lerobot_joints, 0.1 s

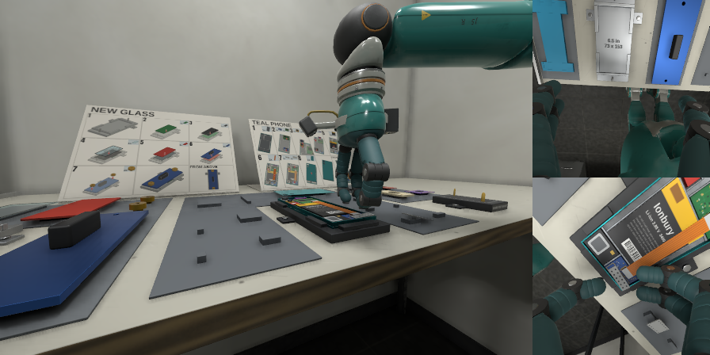R joints 100 92 -58 135 -72 89 -78, 361 -244 31, -6 3 -100, 83 -55 -7, 30, tips 0 -24 130, 12 23 131, -12 23 131. L joints 138 86 -67 119 -53 107 -18, 367 217 214, 0 0 -100, 0 -100 0, 126, tips 0 75 145, 12 -74 147, -12 -74 147. Torso joints 366. Base. Camera 178 -33 91, 93 -36 -8, -36 -93 0
{"right_j1.pos": 100.1, "right_j2.pos": 92.4, "right_j3.pos": -58.2, "right_j4.pos": 135.1, "right_j5.pos": -72.5, "right_j6.pos": 89.2, "right_j7.pos": -78.5, "right_grip.pos": 24, "right_thumb_x.pos": 0.0, "right_thumb_y.pos": -24.2, "right_thumb_z.pos": 129.5, "right_index_x.pos": 11.5, "right_index_y.pos": 22.9, "right_index_z.pos": 130.7, "right_middle_x.pos": -11.5, "right_middle_y.pos": 22.8, "right_middle_z.pos": 130.7, "left_j1.pos": 138.3, "left_j2.pos": 85.7, "left_j3.pos": -66.8, "left_j4.pos": 119.5, "left_j5.pos": -52.8, "left_j6.pos": 107.1, "left_j7.pos": -17.9, "left_grip.pos": 100, "left_thumb_x.pos": 0.0, "left_thumb_y.pos": 75.1, "left_thumb_z.pos": 145.4, "left_index_x.pos": 11.5, "left_index_y.pos": -74.0, "left_index_z.pos": 146.6, "left_middle_x.pos": -11.5, "left_middle_y.pos": -74.0, "left_middle_z.pos": 146.6, "t1.pos": 366.0, "forward.pos": 0.0, "left.pos": 0.0, "turn_left.pos": 0.0}

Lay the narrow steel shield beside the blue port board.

{"right_j1.pos": 98.9, "right_j2.pos": 94.5, "right_j3.pos": -57.9, "right_j4.pos": 134.7, "right_j5.pos": -71.2, "right_j6.pos": 86.5, "right_j7.pos": -61.8, "right_grip.pos": 24, "right_thumb_x.pos": 0.0, "right_thumb_y.pos": -24.6, "right_thumb_z.pos": 129.6, "right_index_x.pos": 11.5, "right_index_y.pos": 23.3, "right_index_z.pos": 130.6, "right_middle_x.pos": -11.5, "right_middle_y.pos": 23.5, "right_middle_z.pos": 130.6, "left_j1.pos": 138.3, "left_j2.pos": 85.8, "left_j3.pos": -66.8, "left_j4.pos": 119.5, "left_j5.pos": -52.8, "left_j6.pos": 107.1, "left_j7.pos": -17.9, "left_grip.pos": 100, "left_thumb_x.pos": 0.0, "left_thumb_y.pos": 75.1, "left_thumb_z.pos": 145.4, "left_index_x.pos": 11.5, "left_index_y.pos": -74.0, "left_index_z.pos": 146.6, "left_middle_x.pos": -11.5, "left_middle_y.pos": -74.0, "left_middle_z.pos": 146.6, "t1.pos": 365.7, "forward.pos": -0.1, "left.pos": 0.0, "turn_left.pos": 0.0}
